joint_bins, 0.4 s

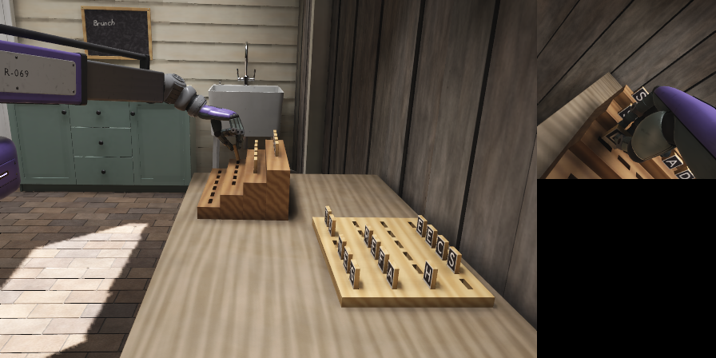R joints -69 83 266 -57 -72 77, 485 691 110, 33 -13 -93, 94 7 33, 4, tips 16 40 122, 22 60 122, 4 58 125, -9 31 78, -18 32 70. Torso joints 658. Base. Camera 526 -543 382, 5 96 -29, 100 -4 3

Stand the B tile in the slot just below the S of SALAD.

127 126 130 126 128 127 0 128 128 128 128 128 128 128 128 128 128 128 128 128 128 128 128 128 128 128
